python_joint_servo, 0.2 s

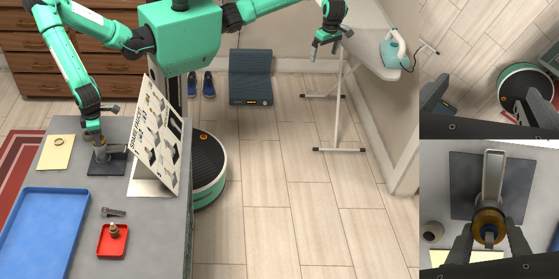R joints 2 133 -30 123 -59 49 112, 381 -515 124, 0 -1 -100, 97 -24 0, 43. L joints 144 70 -127 104 109 -100 30, 510 468 266, 0 0 -100, 0 -100 0, 110. Torso joints 617. Base. Camera 1519 -688 1187, -61 36 -70, 50 87 1
right.servo_j([0.037, 2.315, -0.519, 2.139, -1.029, 0.859, 1.962])
right.gripper.move(0.043)
left.servo_j([2.507, 1.221, -2.215, 1.815, 1.894, -1.742, 0.523])
left.gripper.move(0.110)
torso.move(0.617)
base.move(0.000, 0.000, 0.000)

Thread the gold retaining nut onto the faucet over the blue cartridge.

right.servo_j([0.036, 2.315, -0.519, 2.141, -1.031, 0.858, 1.958])
right.gripper.move(0.053)
